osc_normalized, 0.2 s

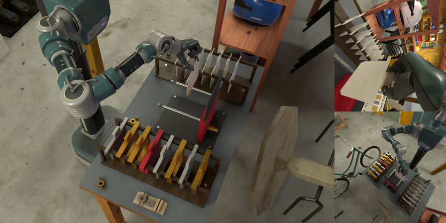R 541 61 1142, 56 9 -82, -12 99 3, 23, tips 15 20 124, 15 72 125, 6 44 70, -10 41 63, -22 39 57. Base. Camera 878 -735 2048, -28 49 -82, 86 50 0

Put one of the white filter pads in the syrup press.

[0.169, -0.168, -0.058, 0.000, 0.000, 0.000, 0.83, 0.000, 0.000, 0.000, 0.000, 0.000, 0.000, 0.000, 0.000, 0.000, 0.000, 0.000, 0.000, 0.000, 0.000, 0.000, 0.000, 0.000, 0.000]
